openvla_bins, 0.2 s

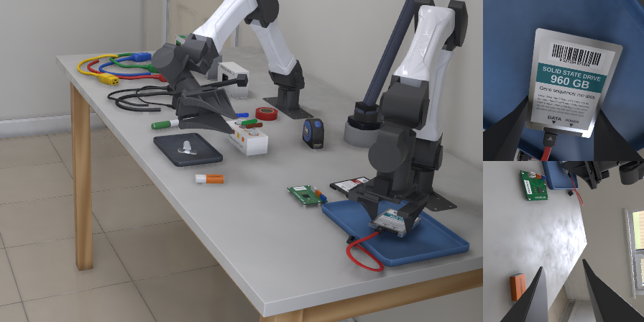R -22 -84 1575, 46 66 -59, 18 -73 -66, 40. L 291 117 1379, -10 93 34, 82 27 -51, 69. Camera 641, 6 -92 -38

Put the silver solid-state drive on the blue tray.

128 128 128 128 128 128 136 127 133 130 128 129 128 218
